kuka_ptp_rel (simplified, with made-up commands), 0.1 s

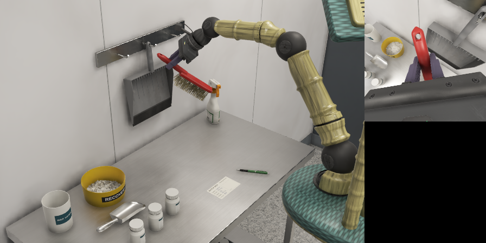R joints 18 37 26 63 13 43 123, 763 42 459, 62 39 -69, 68 -71 21, 22. Torso joints 812. Camera -372 1250 1181, 57 -64 -51, -75 -66 -1

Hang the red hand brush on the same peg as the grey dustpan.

PTP_REL {A1 -2.86, A2 0.46, A3 -4.15, A4 -1.66, A5 -1.67, A6 -2.22, A7 5.61}
GRIP(0.0)
